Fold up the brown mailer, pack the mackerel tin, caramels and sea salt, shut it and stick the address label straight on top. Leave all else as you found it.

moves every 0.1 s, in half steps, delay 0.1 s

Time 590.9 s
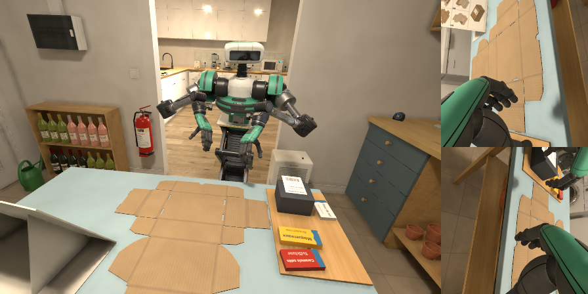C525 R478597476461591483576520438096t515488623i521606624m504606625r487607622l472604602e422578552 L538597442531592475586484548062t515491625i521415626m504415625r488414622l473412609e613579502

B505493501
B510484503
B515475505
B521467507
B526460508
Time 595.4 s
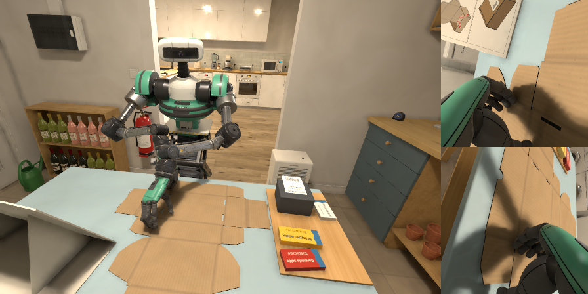C525 R443624432466591477582517445066t515508625i522593625m504586625r488587622l472588609e366592495 L454625382534592480565493576061t515491625i518416625m504415625r488414622l473412609e511584470

R442524500i502499501 L483520508
R431524501i500490502 L483520509
R424522503i499483503 L483522514i507495500
R416522502i500479503e450482529 L484522518
R408522502506504508500i501477503e447478532 L491522524507504496500i508498500
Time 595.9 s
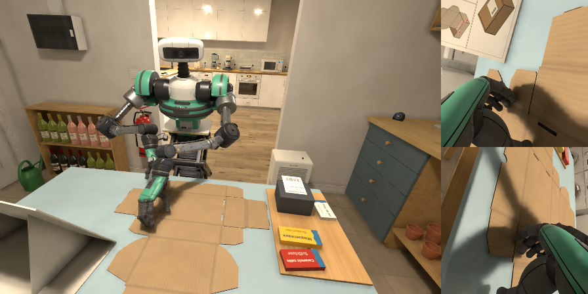C525 R429624433467591476583516446070t515508625i522602623m504586625r488587622l472588609e354589503 L450625384533592480565493576063t515491625i519412625m504415625r488414622l473412609e510584470

R400522500i501477502e445476538 L504520535507510496500i508500501
R403516496506506508500 L522520546508516494500i507503501
R424516490507508506500i500490500 L552520557511518493500i505506501e575512522
R452516480505510506500i500495500 L575520564511520491500i504511502
R485514464503512505500i500501500 L591520558511520491500i502515502
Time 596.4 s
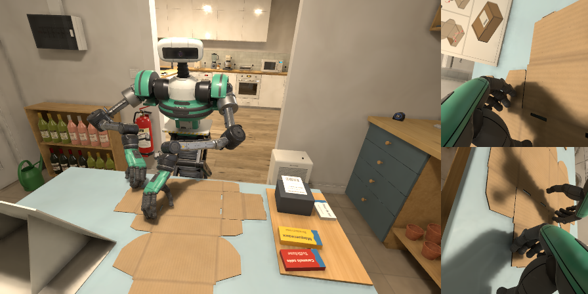C525 R409625432466591479580517443057t515508625i521576625m504585625r488586622l472588609e343584510 L456624395531592477573492568068t515491625i524403625m504415625r488414622l473412609e526588476

R508514450501514502500i500506501 L596522549511518491500i501515501
R528512433500518500500i500511501 L594522536511514491500i501516501
R539512424500522500500i500514501 L586522525511510491500i500515500
R543512425498522499500i501517501 L573524513i500511500
R542512427498520499500i501527503 L563524504509502492500
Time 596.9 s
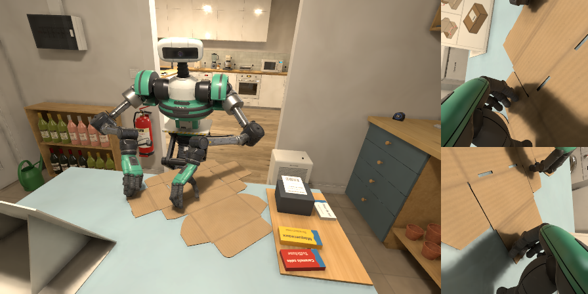C525 R414625417464592483570515431053t515508625i520569623m504585625r488586622l472588609e357588498 L477624406530592474581489557062t515492625i523414626m504414625r488414622l473412609e546586486

R536516435498518499500i502526501 L550522500i500505500
R532516441498516499500i502529501 L543522496
R530518448500514500500i502530500 L537522496i500503500
R528520456502512501500i502528499 L533522495i499503500
R521522463501508502500i503526497 L528522496i499503500
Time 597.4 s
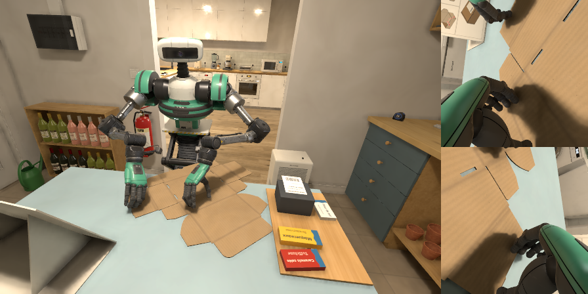C525 R423624403463592486560512421060t515508625i520581626m504585625r488586622l472588609e371587488 L486624406530592475582488556061t515491625i522417625m504414625r488414622l473412609e551584489

R520524468501508502500i504523497 L524522495i499503501
R516524473502508501500 L522522496
R513522477 L522522496i500503501
R507522483i505511498
R503516490503502503500i504498500
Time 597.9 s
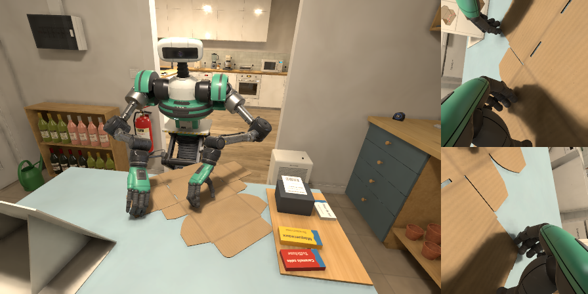C525 R428625396464592487555510417070t515508625i520602624m504585625r488586622l472588609e378586485 L489624406530592475582488556062t515491625i521414626m504414625r488414622l473412609e553583490

Ri504495501 L514522496504498493500
Ri503492501
R498508499i503490502 L511516497
R501472504i502487502 L509490498
R504432514507496504500i502485502 L504458499
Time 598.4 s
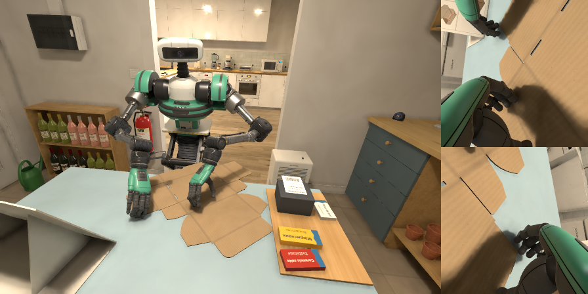C525 R429625396463592487555510417068t515508625i522596624m504585625r488586622l472588609e378585485 L490624406531592476582487556062t515491625i521414626m504414625r488414622l473412609e553583490

R510426545505486504500i499492500e473478498 L485434495501498496500i500501500
R512450581503476503500i498497500 L462436493501496498500i500497500
R510478601503470503500i498500500 L442462485500492500500i500496499
R510496607505466504500 L430490477499490502500
R513502606507466506500 L427504472499488502500
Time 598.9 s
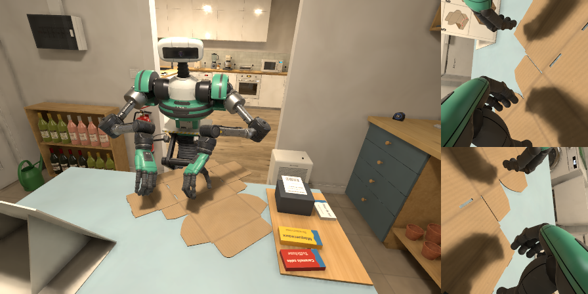C525 R432612414463591482569514429062t515508625i521585625m504585625r488586622l472588609e367585490 L481612403533592478579486559062t515492625i521415625m504414625r488414622l473412609e544582481

R514502606507466506500 L427506470498488501500
R514502608507466504500 L427506470498490501500
R512508608507466504500 L430514475498490501500
R510532586505474504500 L449536483498492501500
R507558561504482501500 L470556489e477514500
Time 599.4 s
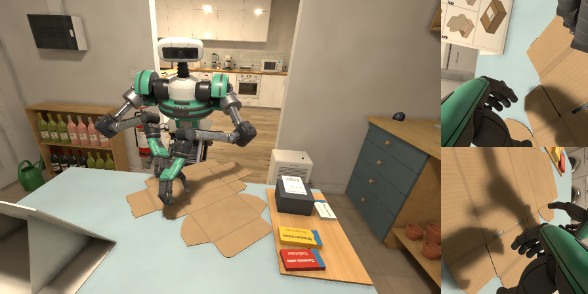C525 R435614441466590474587520454062t515508625i521585625m504585625r488586622l472588609e358589499 L462614396534592481573487567062t515491625i521414625m504414625r488414622l473412609e526584473

R504562530504490501500e484514525 L489558495
R501548511502496501500 L498544499
R501524502 L502524501
hold
Ri502503500
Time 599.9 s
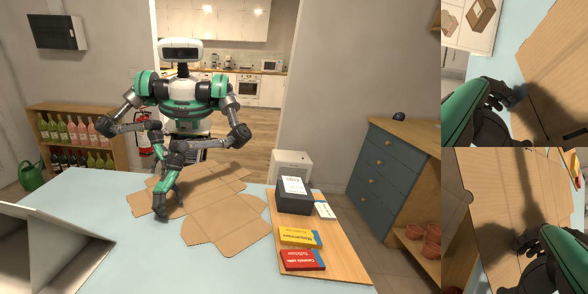C525 R437624447468591473589520460061t515508625i519583625m504585625r488586622l472588609e355591503 L460625395534592480572488568062t515491625i521414625m504414625r488414622l473412609e525586474

hold
Ri503504501
R496512501i503504501 L500506500i501500501
R496516501i503505501 L500508500
R492518500 L500510500
R484518497i504506500 L499510498
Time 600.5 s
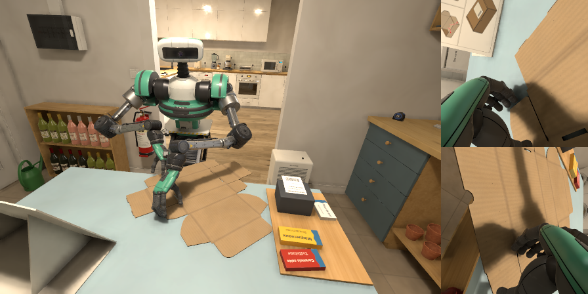C525 R436624447469591472590518459061t515508625i520583625m504585625r488586622l472588609e355591503 L460625395533592480572489568062t515491625i520415626m504414625r488414622l473412609e525586474

R476518495503502505500i504506500 L497510497
R469520493505504506500 L496510499502498499500
R464520489505506506500 L494510498
R458520488504506507500i501499501 L492510498i502498500
R455522485503506509500i500495502 L492510498
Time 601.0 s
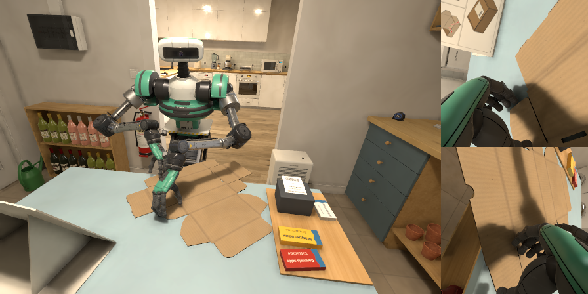C525 R432624446470591473589517458066t515508625i523594624m504585625r488586622l472588609e351590506 L459625395533592480572489569061t515491625i520417626m504414625r488414622l473412609e524586474

R449522483503508509500i499491502 L492508500i503496500
R443522481503508509500i499487502 L490508499
R441522481503510509500i499485501 L490508499i503495500
R438520478505510510500i500484501 L490510499i503494500
R433520474506512508500i500484500 L490510499
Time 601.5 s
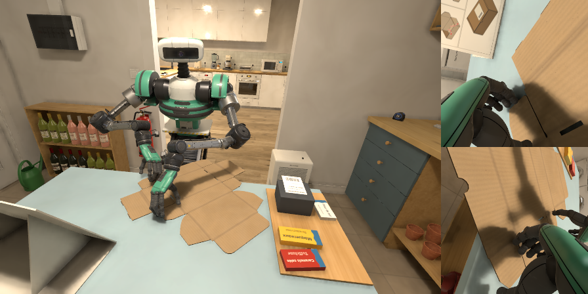C525 R422624443469591473587517454066t515508625i521593625m504585625r488586622l472588609e345586510 L458625395533592480572489569061t515491625i521417625m504414625r488414622l473412609e523586474

R432520468504514507500i501485500 L496510499i502494500
R435520458504516507500i501489500 L506510502i502493500
R445518446503520505500 L522510502502502499500
R465518434501522502500i501499501 L548510501503504497500
R493516425501524502500i500504501 L571510500
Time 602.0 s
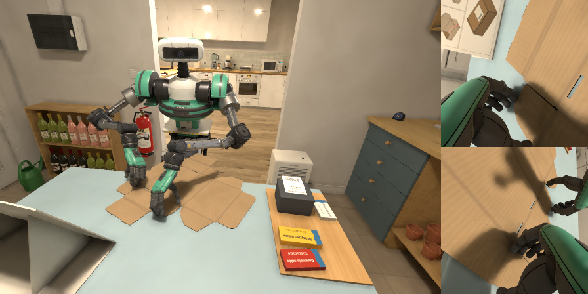C525 R408625432465591479580517443056t515508625i521573624m504585625r488586622l472588609e344585510 L459625396533592479573490568065t515491625i522409625m504414625r488414622l473412609e527587475

R522514425499522502500i500510502 L587510501503504497500i500503500
R545514426498520501500i500516502 L597510504503504497500i500506501
R558512430498520499500i501521502 L600510509505504497500i500508501
R566512432498520499500i502525502 L598510514506506495500i500508501
R572514434498518499500i502527501 L592510521506510495500i500508500
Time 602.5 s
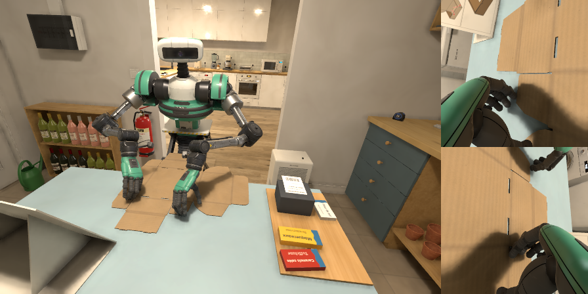C525 R417625413463592484568515428054t515508625i520570624m504585625r488586622l472588609e362588495 L482625397532592478576489565065t515492625i522409625m504414625r488414622l473412609e545585484

R575516437498516499500i502528500e584492448 L586510527506512495500i500507500e567474541
R577518443498516499500i503528499 L579510536506514495500i500506500
R578518448500514500500i504527499 L570508546506516495500
R578518456500510500500i504520498 L559506555506518493500
R573518465502508501500i505515498 L545506561506520493500i501499500
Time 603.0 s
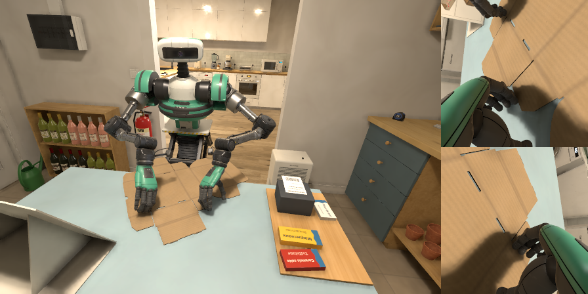C525 R437625398463592487557512419065t515508625i519592625m504585625r488586622l472588609e384585483 L503625407532592475583486554060t515492625i520419625m504414625r488414622l473412609e562577496

R568518476502504501500i505510498 L526506566506522495500i502498500
R560518486i505504499 L514506567506522495500i502498500
R552518494i503500500 L502506563506520495500i502497501
R541516502i505498501e534482489 L494506557504518495500i502497501
R533516508506498502500i505496501e522480490 L489506553503516497500
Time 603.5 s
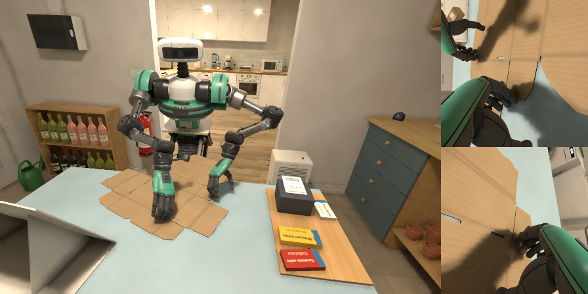C525 R452625393463592486555509417068t515508625i519597624m504585625r488586622l472588609e398580480 L507624424531591471591481538061t515492625i520417625m504414625r488414622l473412609e571568507

R526516510508496502500i505495501e516486494 L486508548505514497500i503497500
R523516513i506494501e514490496 L486508542504512499500
R519518514507496504500i506493501e509494497 L485508537504512499500i503497500
R517518513507494504500i506492501e506494500 L484508533502510499500i503496500
R513518514508494502500i506491500e503494497 L485508529502508499500
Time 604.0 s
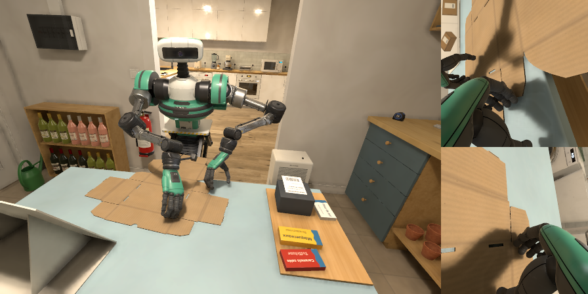C525 R458625395463592485557510418065t515508625i519592625m504585625r488586622l472588609e400578478 L503624435528591468594481527061t515492625i521417625m504414625r488414622l473412609e574564511

R510516515i506491500e501492498 L486508525502508499500i502495500
R508516515508496502500i506492500e503492497 L487508523502508499500
R509516513i506492501e503492497 L487508521502506499500i502494500
R505518512507496504500i505493501e503496497 L491508516502504499500i502493500
R502518509 L495508509
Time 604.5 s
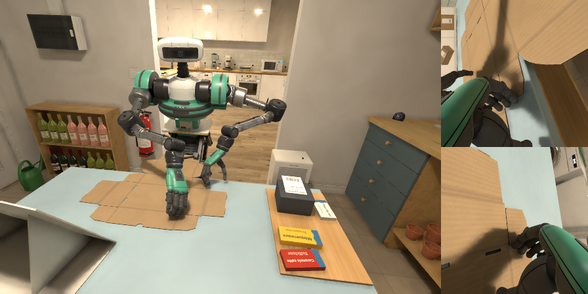C525 R461625397464592485559510420062t515508625i521585625m504585625r488586622l472588609e399575477 L500624441526590466596481522061t515492625i521417625m504414625r488414622l473412609e575563512

Li502492500
Ri504496501
hold
R498498506e501488496 L499490502i503491500
R498458506i504497501e494462486 L500454500
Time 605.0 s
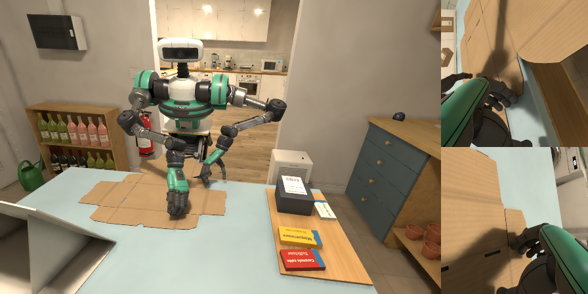C525 R461624398463592485560511421061t515508625i523583626m504585625r488586622l472588609e398574477 L499624442526591467596481522063t515492625i522412626m504414625r488414622l473412609e575562512

R489422501505502497500e480454484 L498422501502502499500i501496500
R470408502505504491500i497503500 L492414512505504504500i498504500
R447428503505508483500i496504499 L485434523510508509500i498506500
R427460501505512474500 L478466533514512515500
R415486500507514469500 L474494540518514518500
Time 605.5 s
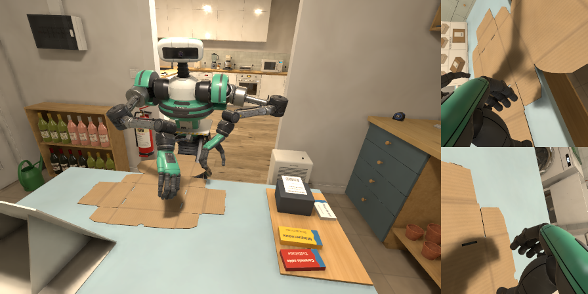C525 R451606399474596490557507418062t515508625i522585625m504585625r488586622l472588609e385569476 L496607446518594472598485514063t515492625i522413625m504414625r488414622l473412609e576556513

R411498499508514467500i499501500 L472506544520516518500
R411498499508514467500 L472510544519516520500
R412498501507514469500 L472510544519514520500
R412498503507514469500 L474512545519514520500
R412498501507514469500 L474512545519516520500
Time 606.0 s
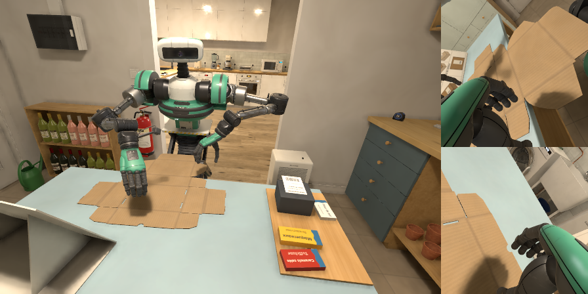C525 R429606399503600498546497411062t515508625i521586625m504585625r488586622l472588609e363576486 L488609459497599487600502499062t515492625i521414625m504414625r488414622l473412609e577555515

R412498501507514469500 L472512544519516520500
R412500501507514469500 L471512543517514520500
R429500502505512474500 L477510537514512515500
R464500502502508486500 L488506519
R492500500 L498502506503502503500
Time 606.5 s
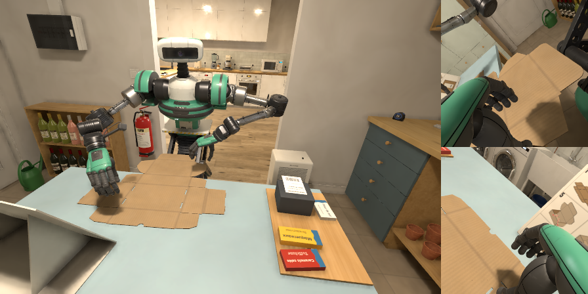C525 R410605399527596501534491407062t515508625i521586625m504585625r488586622l472588609e352579496 L481612469483598501598517489062t515492625i521414625m504414625r488414622l473412609e576557515

hold
hold
Lt503499500i500498500
Lt528484499i500488499m500491501r500496500
Lt550459488i502465490m500469499r499481499l498494498
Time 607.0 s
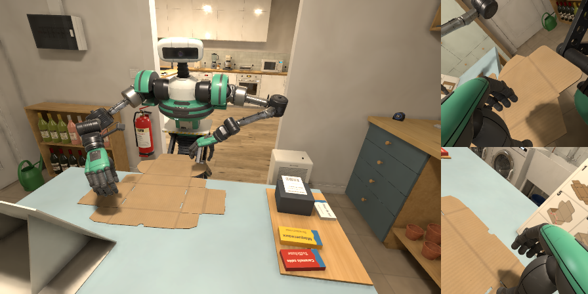C525 R411605399527596501534491406062t515508625i521586625m504585625r488586622l472588609e352579496 L481612469482598502598518489062t524488625i522410625m504412626r488413622l473412609e576557515

Lt550437470i504455480m500447488r497466495l494485493
Lt521428456i504464479m500447477r496454482l490473483
Lt492443461i503481485m500471483l490474481
Lt483468478i501491492m500489491r498483488l494484486
Lt486487492i501493493m500494495r499490491
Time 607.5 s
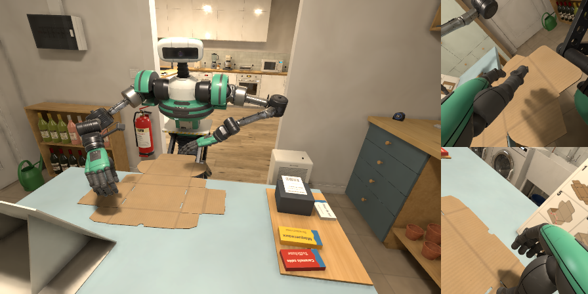C525 R411605399527596501534491406062t515508625i521586625m504585625r488586622l472588609e352579496 L481612469482598502598518489029t563401577i526361602m504352607r483362605l461381589e576557515

Lt493495498r499493493l499497496
Rt503501500i500502500m500501500 Lm500497496
Rt528517499i501512499m500510501r500503500
Rt550541488i503535490m500531499r499516500l498506498 Lt501501500l500499499
Rt550563470i505545480m500550489r497538491l493517492 Lt501500500
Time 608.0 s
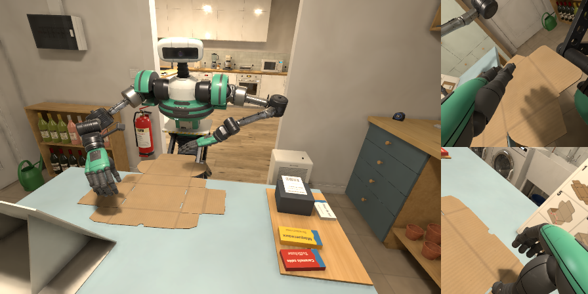C525 R411605399527596501534491406061t545524624i522601623m504599627r487592622l472589609e352579496 L481612469482598502598518489029t556396575i527357597m504347602r482355598l460378585e576557515

Rt521571456i504536480m500552478r496544484l490528482 Lt500500499
Rt492557461i502520485m500535479r496535481l491526480 Lt499499500
Rt484532477i501509492m500515488r498518487l495516487
Rt490513490i501504495m501501498r499510490l497508492
Rt496503499i499488507m501492506r500503497l499502497
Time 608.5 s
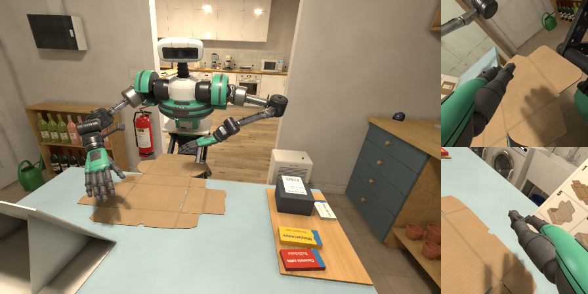C525 R411605399527596501534491406029t560601575i526640601m504651605r483641601l461622587e352579496 L481612469482598502598518489029t556396574i527357597m504347601r482355598l460377585e576557515

Rt501498503i498463512m501468515r501485510l501493505
Rt502496505i497454507m500450510r503459514l504474513
Rt505494504i498461497m500449501r503447506l506458508
Rt503497502i499476492m500467492r502459496l505463499
Rt503497501r501478494l503474493
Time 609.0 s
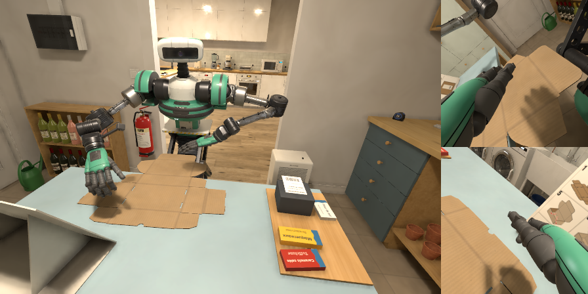C525 R411605399527596501534491406000t563597579i523585607m505589614r486588610l467581596e352579496 L481612469482598502598518489029t555396575i527357597m504347601r482355598l460377585e576557515

Rm500495497r501491497l502488495
Rt501499500i500499500r501496498
R499500502 L498500499
R495500503r500499499 L496500501 B501501500
R491500503 L491500503 B501504500
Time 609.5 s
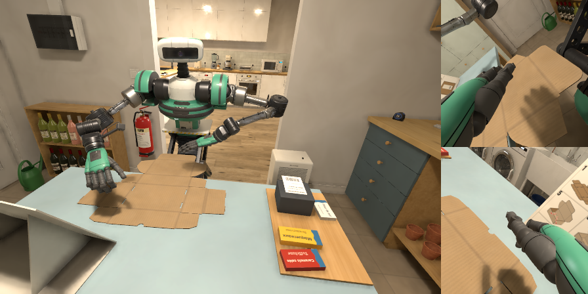C525 R410605399527596501534491406000t564596579i523580605m505584611r487579606l469569591e352579496 L481612469482598502598518489029t555396575i527357597m504347601r482355598l460377585e576558514

R487500502 L486500504 B501507500
R484500504 L484500506 B501509500
R479498506 L479498506 B502511500
R475500507 L475498507 B502513500
R473500507 L473500507 B502514500
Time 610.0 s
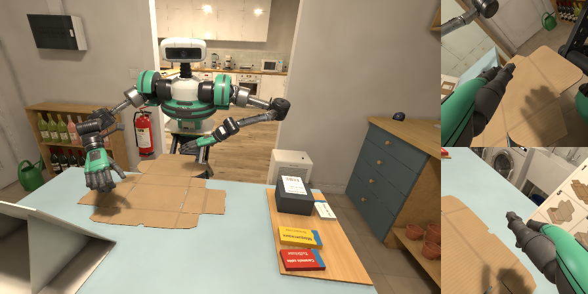C525 R410605399527596501534491406000t564596579i523580605m505584611r487579606l469569591e355579497 L481612469482598502598518489029t555396575i527357597m504347601r482355598l460377585e580562510

R471498508 L471500508 B502515500
R471498508 L471498508 B502515500
R471500508 L471498508 B502515500
R472500509 L471500508 B502515500
R472498509 L472500509e487514481 B502514500
